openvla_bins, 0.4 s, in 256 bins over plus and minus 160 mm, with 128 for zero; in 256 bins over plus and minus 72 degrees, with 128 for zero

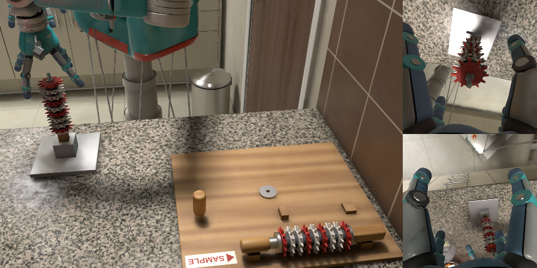R -431 -311 1089, 0 81 59, 71 41 -57, 126, tips 0 -73 123, 72 0 123, 0 72 123, -72 0 123. L -351 -128 951, 2 78 63, -41 58 -71, 126, tips 0 72 123, 90 0 114, 0 -71 123, -91 0 113. Base. Camera 1568, 0 -81 -59

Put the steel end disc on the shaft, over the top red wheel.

128 128 128 128 128 128 255 128 128 128 128 128 128 128 128 128 128 128 128 129 113 115 128 128 128 255 128 124 128 132 128 125 128 131 128 127 128 127 128 128 128
